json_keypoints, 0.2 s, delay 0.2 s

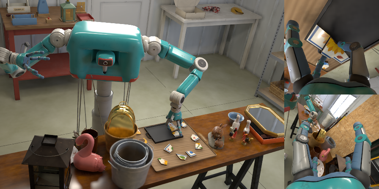R 352 -310 439, 20 98 -7, 98 -20 -5, 126, tips 0 -73 123, 72 0 123, 0 72 123, -72 0 123. L 270 442 42, -3 6 -100, 34 -94 -7, 45, tips 0 29 124, 90 0 113, 0 -29 123, -91 0 113. Base. Camera 1856 43 1215, -85 10 -51, 5 99 11
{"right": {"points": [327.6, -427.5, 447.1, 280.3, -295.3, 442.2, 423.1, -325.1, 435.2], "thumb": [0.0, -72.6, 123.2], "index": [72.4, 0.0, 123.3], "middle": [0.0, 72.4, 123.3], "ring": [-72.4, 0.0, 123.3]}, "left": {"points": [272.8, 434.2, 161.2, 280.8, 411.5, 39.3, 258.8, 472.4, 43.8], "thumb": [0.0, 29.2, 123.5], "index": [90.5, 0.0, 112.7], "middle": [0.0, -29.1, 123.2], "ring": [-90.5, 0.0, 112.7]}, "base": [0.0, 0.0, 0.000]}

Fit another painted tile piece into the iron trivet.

{"right": {"points": [327.7, -427.5, 447.1, 280.3, -295.4, 442.2, 423.2, -325.2, 435.2]}, "left": {"points": [272.4, 434.6, 149.5, 278.2, 418.7, 28.1, 261.2, 465.5, 31.4], "thumb": [0.0, 25.9, 123.4], "index": [90.2, 0.0, 113.0], "middle": [0.0, -24.8, 121.9], "ring": [-90.2, 0.0, 112.9]}, "base": [0.1, 0.0, 0.000]}
